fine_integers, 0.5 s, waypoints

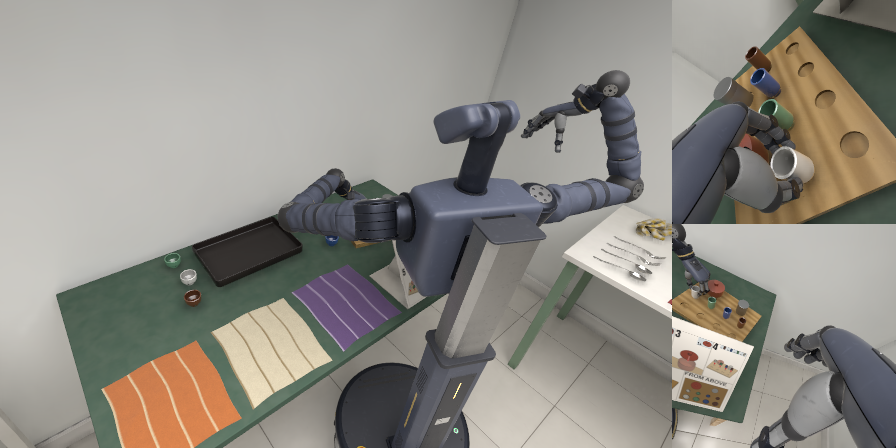R 260 -362 1322, -6 13 -99, 97 25 -3, 96, tips 15 -12 123, 21 106 124, 4 106 125, -13 107 122, -28 104 102. L 560 93 867, -1 0 -100, -20 98 0, 27, tips 15 -24 124, 24 -67 125, 6 -66 125, -10 -43 56, -22 -42 51. Base. Camera -630 534 1760, 77 -23 -59, -24 -97 7
25995,-36154,132224,-18486,-23745,-936,9600,1497,-1208,12305,2111,10567,12423,396,10634,12532,-1253,10670,12162,-2814,10437,10222,56019,9346,86697,3191,-31134,-17,2668,1481,-2449,12435,2356,-6651,12536,616,-6583,12519,-1007,-4274,5582,-2191,-4179,5101,0,0,0

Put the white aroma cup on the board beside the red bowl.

25978,-36127,132237,-18486,-23750,-936,9600,1492,-1200,12307,2112,10562,12425,393,10631,12533,-1256,10666,12164,-2816,10434,10224,56011,9349,86493,3191,-31148,-18,2909,1470,-2249,12463,2365,-6823,12567,617,-6740,12525,-1060,-4227,5636,-2147,-4158,5141,20,7,4
